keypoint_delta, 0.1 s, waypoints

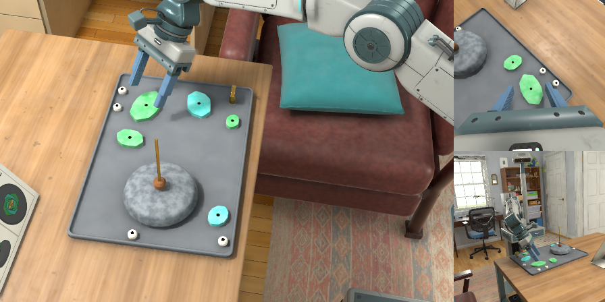R -117 811 776, -36 87 -34, -69 -1 72, 66. Camera 1747, 3 79 61, 100 -4 0

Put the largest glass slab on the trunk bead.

R496533500501500501500501500
